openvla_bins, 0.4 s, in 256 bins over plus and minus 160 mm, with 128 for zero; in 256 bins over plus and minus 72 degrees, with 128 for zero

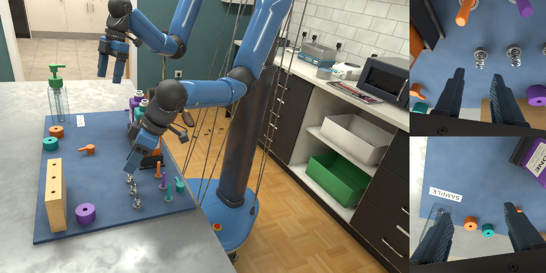R -325 -204 959, -26 92 29, 81 37 -46, 68. L -196 71 751, -52 75 41, 5 51 -86, 36. Base. Camera 532, 12 -86 -50

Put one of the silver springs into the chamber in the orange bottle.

128 128 128 128 128 128 185 121 144 136 127 128 127 97 128 128 128
